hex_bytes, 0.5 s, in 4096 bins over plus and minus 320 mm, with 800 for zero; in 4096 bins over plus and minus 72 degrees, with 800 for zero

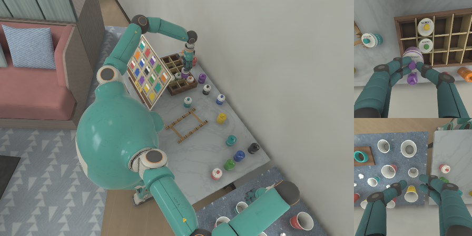R 387 861 139, -1 100 -1, -48 0 88, 25, tips 0 -21 145, 12 20 147, -12 20 147. L 151 1007 1015, 0 100 -3, -33 2 94, 7, tips 0 14 145, 12 -11 147, -12 -10 146. Base. Camera 1970, 8 85 52, 100 -9 0

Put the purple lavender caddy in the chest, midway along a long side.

800800800800800800CE1800800800800800800800800800752A9D82B8017FB751FFF800800800800800800800800800800800800
